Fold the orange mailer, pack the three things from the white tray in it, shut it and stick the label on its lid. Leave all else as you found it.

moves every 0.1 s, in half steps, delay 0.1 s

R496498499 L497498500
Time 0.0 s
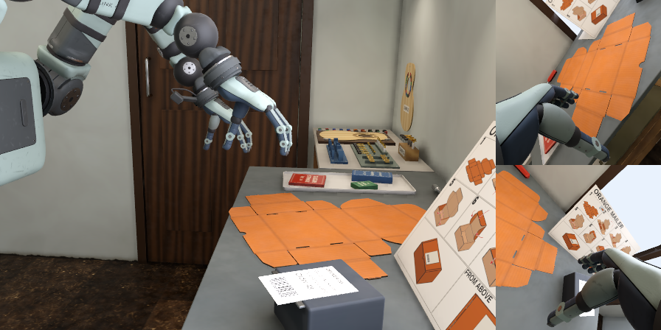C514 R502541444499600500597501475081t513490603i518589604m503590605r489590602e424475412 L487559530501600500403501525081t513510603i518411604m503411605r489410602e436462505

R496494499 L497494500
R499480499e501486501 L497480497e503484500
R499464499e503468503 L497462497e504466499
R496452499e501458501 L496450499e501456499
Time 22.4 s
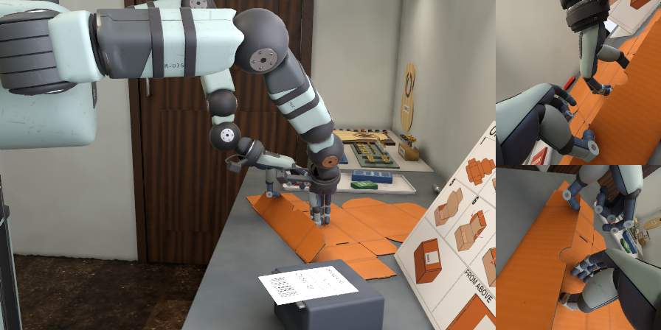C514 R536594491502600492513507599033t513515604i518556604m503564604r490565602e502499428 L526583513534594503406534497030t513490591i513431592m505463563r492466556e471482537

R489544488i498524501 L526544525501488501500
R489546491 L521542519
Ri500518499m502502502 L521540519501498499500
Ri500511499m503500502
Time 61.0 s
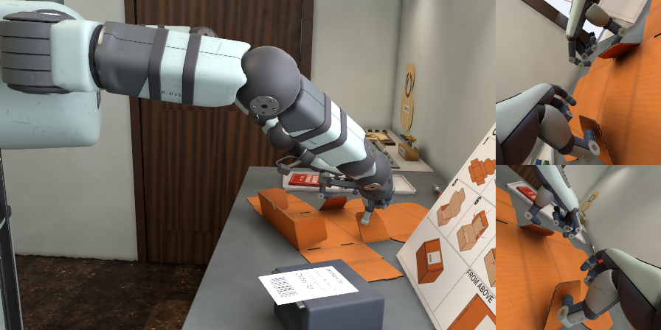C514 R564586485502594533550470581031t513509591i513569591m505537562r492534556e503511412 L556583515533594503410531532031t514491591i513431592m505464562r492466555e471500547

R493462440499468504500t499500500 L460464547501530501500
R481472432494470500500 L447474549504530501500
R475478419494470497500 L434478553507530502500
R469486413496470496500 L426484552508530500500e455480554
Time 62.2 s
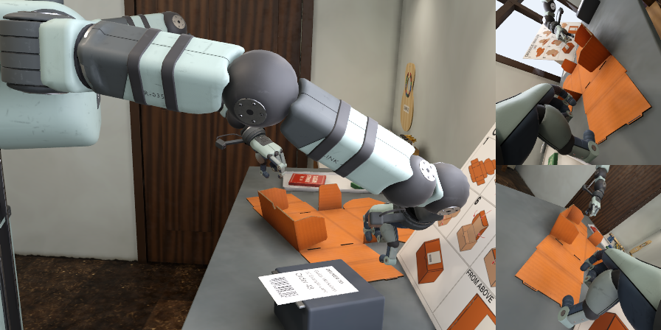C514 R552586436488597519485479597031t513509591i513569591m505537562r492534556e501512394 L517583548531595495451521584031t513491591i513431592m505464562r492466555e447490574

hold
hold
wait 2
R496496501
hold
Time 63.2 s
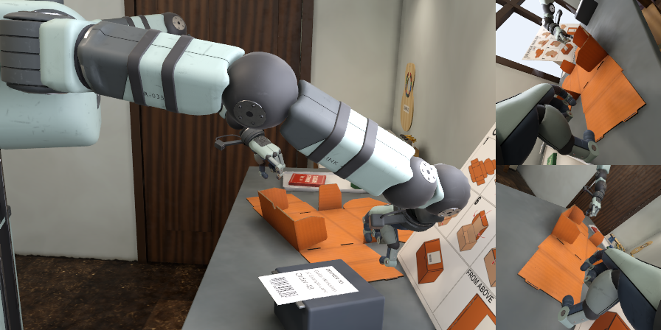C514 R552586436488597519485479597031t513509591i513569591m505537562r492534556e500513394 L517584548531595494451521585031t513491591i513431592m505464562r492466555e447491574

R496534504 L500534500
R497540506500498500500 L500542500501500501500
R497536506 L500538500
R497522503 L499522499
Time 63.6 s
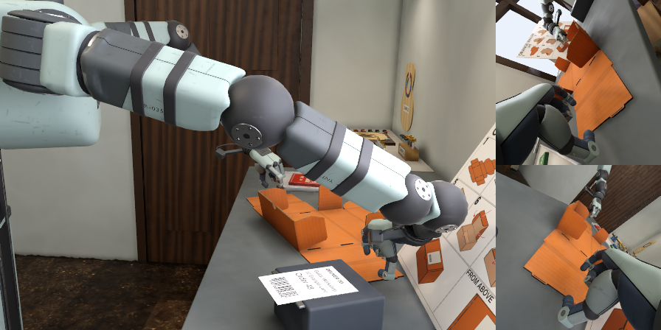C514 R552594437488597519484479597031t513509591i513569591m505537562r492534556e500522398 L518592548531595495451520585031t513491591i513431592m505464562r492466555e450497573

L497506500
hold
R494496500
hold
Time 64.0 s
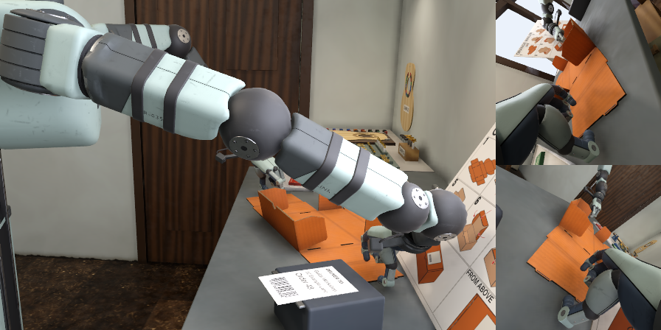C514 R552595437488597519484479597031t513509591i513569591m505537562r492534556e499524399 L518593548531595495451520585031t513491591i513431592m505464562r492466555e450498573

R496500501 L499500499
R496508501 L499510499
R494516503500500497500 L499520499
R494514500 L499516499499502499500
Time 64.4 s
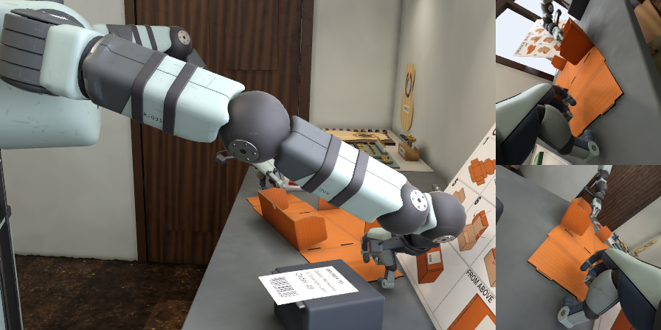C514 R552597437488597519484479597031t513509591i513569591m505537562r492534556e499525400 L518595548531595495451520585031t513491591i513431592m505464562r492466555e450499573

R494508500
R494506500 L499506499500500500500
R494502503 L500504497
R493502507 L500502492
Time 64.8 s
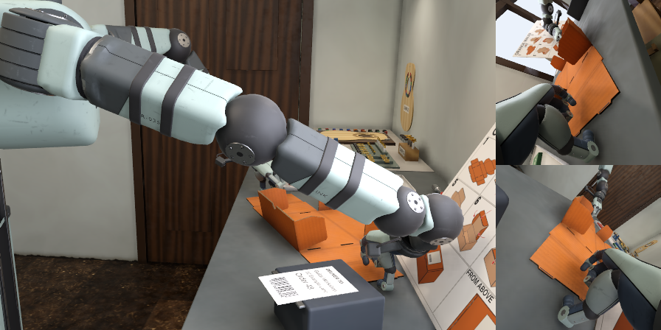C514 R552597437489598519484480597030t512510591i513569591m505537562r492534556e499526401 L518595548531595495451521585031t512490591i513431592m505464562r492466555e451501573

R490502515 L502502484
R488502520 L503500480t501500500
R488500517t501500500 L503500480
R490500513 L503500486
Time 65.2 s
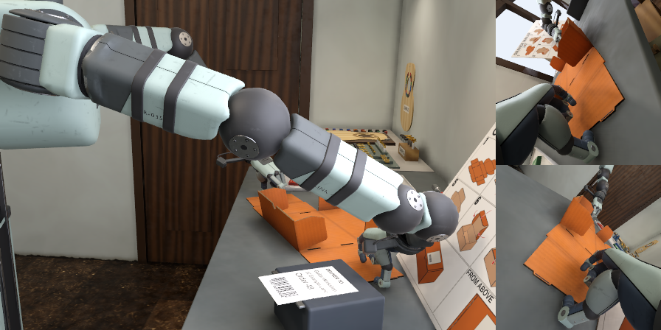C514 R551597440489598518484480597031t512509591i513569591m505537562r492534556e499524400 L519595545531595495451521585031t512491591i513431592m505464562r492466555e452500572

R493500504
R491502503501500501500 Lt502499500
hold
R493502504
R493500507t501502500 L500500492
R491498508 L500498489
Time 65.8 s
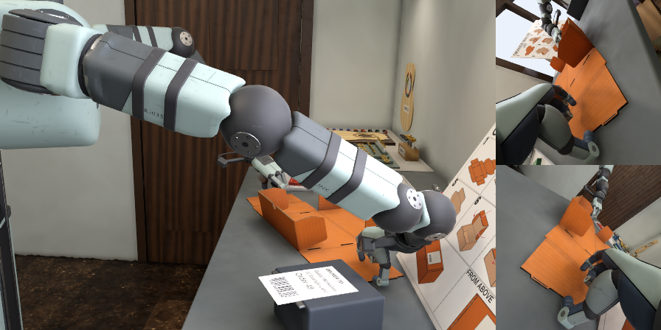C514 R551597441489598519485480597032t513508591i513569591m505537562r492534556e500523400 L519595545531595495451520585032t513491591i513431592m505464562r492466555e452500571

R491494508504500501500 L500494489496500499500
R491492508507500502500 L499490490493500496500
R491488508507500502500t500504499 L500486492493500496500t502496499
R491486508507500502500t500504498 L500484492493500496500
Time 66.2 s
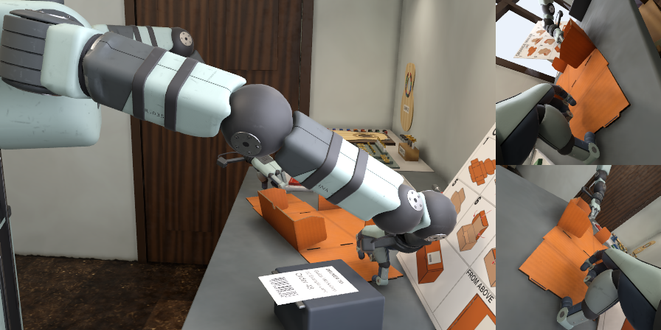C514 R551596441488597521485477596033t513507592i513569591m505537562r492534556e500522399 L519594544532594493451523584034t513493592i513431592m505464562r492466555e452500572

R491478511503498500500t500505498 L502476487497500497500
R490472515497498500500 L502470482501502501500t502495498
R490466524487500498500t501505498 L506464475510502507500t502494497
R487466529480500497500t501506497 L509462466515500510500
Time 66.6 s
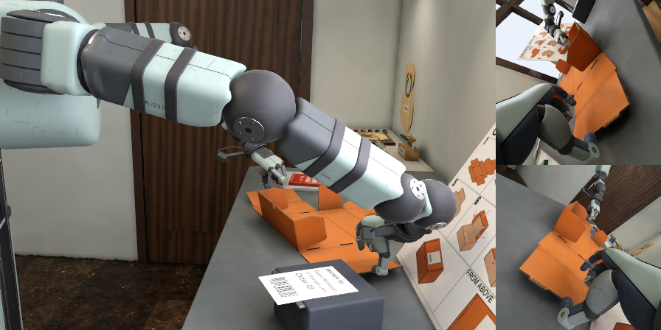C514 R550592442489597520485478597033t512507592i513569591m505537562r492534556e500518397 L519590544532595494451522585034t512493592i513431592m505464562r492466555e451497572

R484466535479498498500 L511462462518500510500t502493497
R484470532482498498500 L509468463515502510500t502493497
R491474514497500500500 L503472483501500501500t502494497
R503472486511502503500t500498500 L497472511490498493500t500499499
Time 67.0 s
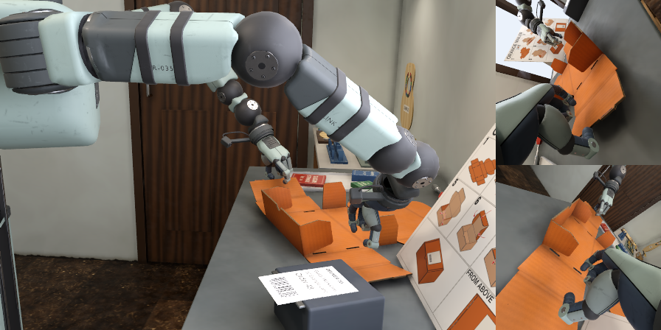C514 R548584447491599506484492598027t513513590i513569591m505537562r492534556e503501402 L521582538525597505451508587027t514487590i513431592m505464562r492466555e455485565

R499478484511500503500t500496501 L493478513t499504501
L493488504
R496496499501500499500 Lt499504501
hold
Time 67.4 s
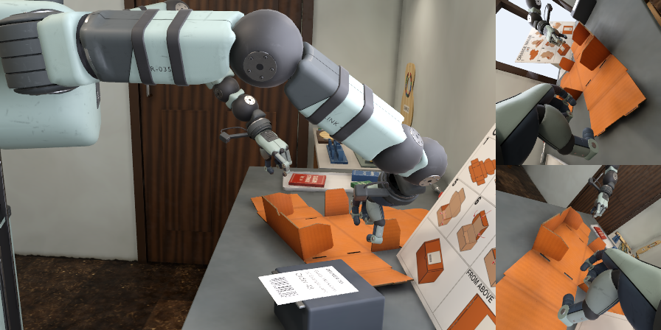C514 R549581445490599512485486598030t513510591i513569591m505537562r492534556e502501398 L520579540528596501451513586030t513489591i513431592m505464562r492466555e452483568

L500500500
R500502497 L497502503497500500500
R505518485506502503500 L493518515493498498500
R508536470510504504500 L488538531489496497500
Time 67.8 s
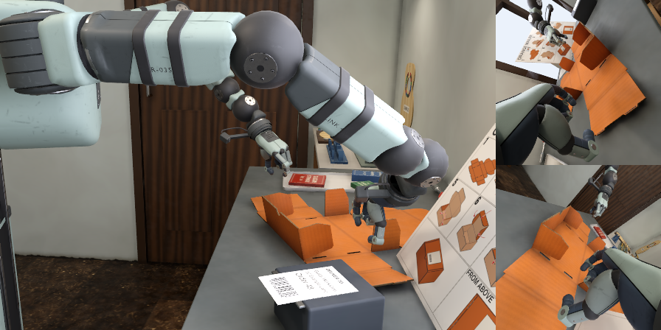C514 R550582445490599513485486598030t513510591i513569591m505537562r492534556e502501398 L520579541528596500451515586030t513490591i513431592m505464562r492466555e452484569

R511548465510504504500 L488550534489496497500
R510550470 L491550528493496498500
R502552484501502501500 L494550514
R494544503 L497542497
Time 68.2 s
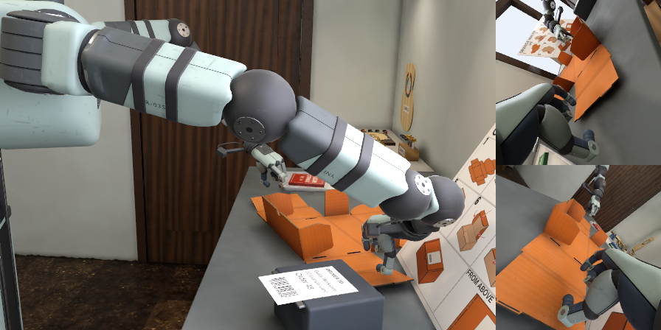C514 R552593438487597519488480597030t513510591i513569591m505537562r492534556e500518397 L518590547529595494448521583030t513490591i513431592m505464562r492466555e450495573

R487520524 L505520476
R484492541 L511492459
R479464545t499499500 L514462454
R482438539 L513440456e500458494
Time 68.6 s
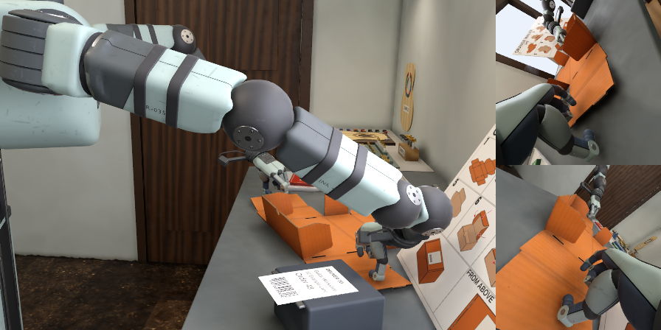C514 R550595444487597518488480597030t513510591i513569591m505537562r492534556e500521400 L520593541529595494448521583030t513490591i513431592m505464562r492466555e453499570

R481428541503500500500 L511430456499500499500e496454496
R479432545 L511432454e503454486
R479440551503500500500 L514442448499500499500
R481450555503500500500 L517450445497500497500
